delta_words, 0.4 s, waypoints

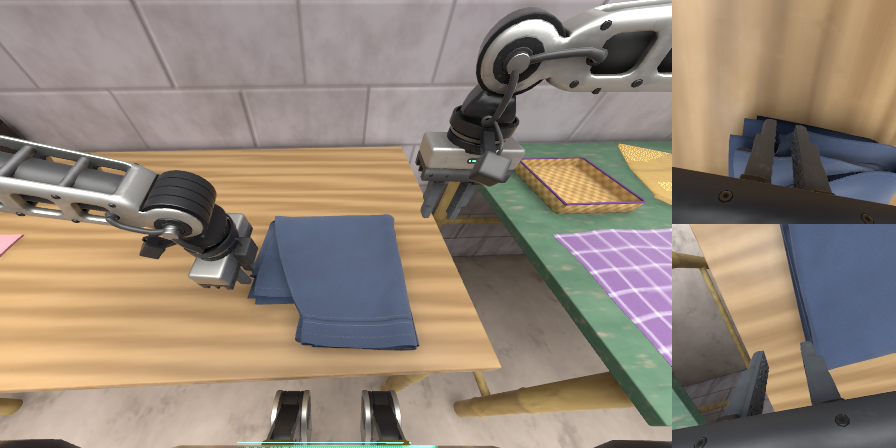R 171 259 265, 0 100 0, -100 0 4, 33. L -173 384 219, 2 99 14, 7 -14 99, 17. Base. Head 0 48. Camera 1236, 0 74 67, 100 0 0

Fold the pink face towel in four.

R right 0 L left 4 up 2 near 20 tipaway 0
